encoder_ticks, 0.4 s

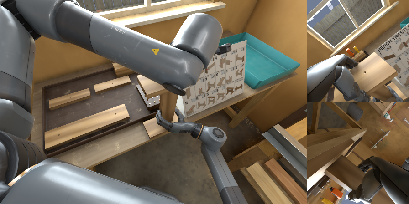R joints -3 12 -26 86 -71 56 -16, 469 59 952, 74 67 2, -67 74 -1, 63, tips 17 8 124, 27 88 125, 6 88 124, -16 88 121. L joints 95 57 -79 136 73 -108 137, 466 72 1171, 4 1 -100, -76 -65 -4, 85, tips 17 2 124, 28 -100 125, 6 -98 125, -17 -98 121. Torso joints 752. Base. Camera 120 21 1498, 57 17 -80, 29 -96 0
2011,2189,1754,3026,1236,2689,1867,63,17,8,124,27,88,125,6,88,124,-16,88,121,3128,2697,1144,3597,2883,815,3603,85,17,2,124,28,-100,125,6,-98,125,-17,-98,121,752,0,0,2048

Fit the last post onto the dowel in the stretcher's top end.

2012,2188,1754,3018,1237,2690,1865,48,24,56,111,28,60,122,4,70,121,-21,81,121,3172,2688,1079,3604,2889,855,3639,70,20,-48,118,27,-76,128,6,-81,124,-17,-89,122,753,0,0,2048
